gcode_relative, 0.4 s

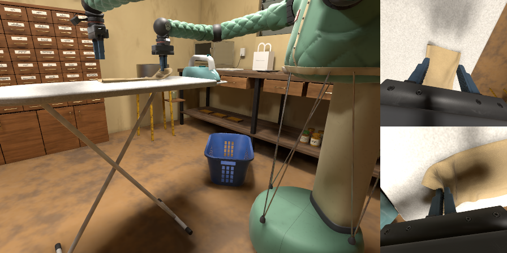R 774 -169 930, 0 0 -100, 71 70 0, 5. L 1000 71 992, 0 1 -100, 71 -71 0, 60. Camera 485 985 981, 12 -94 -31, -99 -12 0

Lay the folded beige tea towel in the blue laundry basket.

T1 G91 G1 X16.7 Y16.6 Z56.0 A-0.5 B0.0 C0.0 S0.0
T2 G91 G1 X0.0 Y-0.4 Z0.0
